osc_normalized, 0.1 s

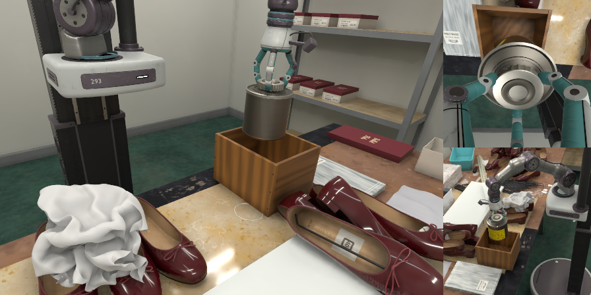R 390 318 309, -2 -2 -100, -45 -89 3, 58, tips 0 -35 122, 32 18 123, -31 18 122. Camera 830 -208 455, -68 58 -44, 63 77 5

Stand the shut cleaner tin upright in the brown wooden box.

[0.008, 0.023, -0.005, 0.000, 0.000, 0.000, 0.28, 0.000, 0.000, 0.000, 0.000, 0.000, 0.000, 0.000, 0.000, 0.000]
